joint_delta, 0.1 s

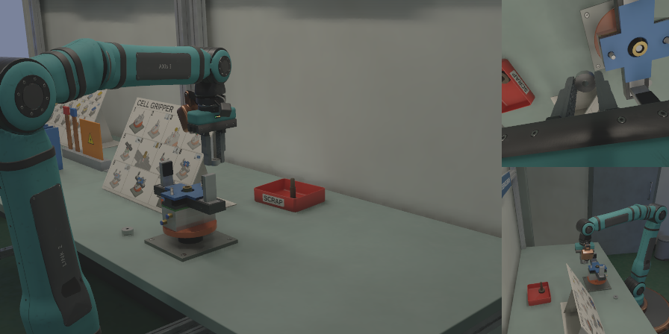R joints -17 -13 109 0 83 -72, 506 133 188, 0 0 -100, -100 3 0, 27. Camera -416 -1111 584, 62 74 -26, 76 -65 -4

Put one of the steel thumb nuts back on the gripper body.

R499484495500523186474
